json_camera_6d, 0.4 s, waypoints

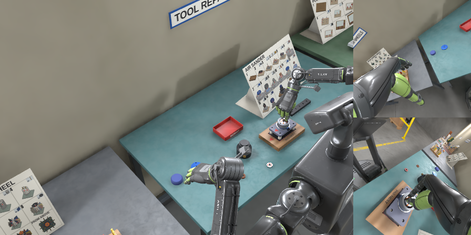R 537 6 1773, 8 74 67, -64 56 -53, 0, tips 15 37 125, 17 50 125, 6 45 65, -10 43 57, -21 41 52. L 103 232 1218, 10 72 69, 72 43 -55, 96, tips 15 12 123, 21 -106 124, 4 -106 125, -13 -107 122, -28 -104 102. Base. Camera 2266, -10 -72 -69
{"right": {"position": [0.537, 0.006, 1.773], "rotation": [0.765, 0.382, -0.518, -0.638, 0.556, -0.532], "gripper": 0.000, "thumb": [0.015, 0.037, 0.125], "index": [0.017, 0.050, 0.125], "middle": [0.006, 0.045, 0.065], "ring": [-0.010, 0.043, 0.057], "little": [-0.021, 0.041, 0.052]}, "left": {"position": [0.103, 0.232, 1.218], "rotation": [0.688, -0.550, 0.473, 0.719, 0.429, -0.547], "gripper": 0.096, "thumb": [0.015, 0.012, 0.123], "index": [0.021, -0.106, 0.124], "middle": [0.004, -0.106, 0.125], "ring": [-0.013, -0.107, 0.122], "little": [-0.028, -0.104, 0.102]}, "base": [0.000, 0.000, 0.000]}

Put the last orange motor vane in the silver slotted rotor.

{"right": {"position": [0.537, 0.012, 1.780], "rotation": [0.765, 0.383, -0.519, -0.639, 0.556, -0.532], "gripper": 0.000, "thumb": [0.017, 0.047, 0.122], "index": [0.017, 0.048, 0.124], "middle": [0.006, 0.045, 0.065], "ring": [-0.010, 0.043, 0.057], "little": [-0.021, 0.040, 0.053]}, "left": {"position": [0.104, 0.232, 1.218], "rotation": [0.688, -0.550, 0.474, 0.719, 0.429, -0.547], "gripper": 0.096, "thumb": [0.015, 0.012, 0.123], "index": [0.021, -0.106, 0.124], "middle": [0.004, -0.106, 0.125], "ring": [-0.013, -0.107, 0.122], "little": [-0.028, -0.104, 0.102]}, "base": [0.000, 0.000, -0.001]}
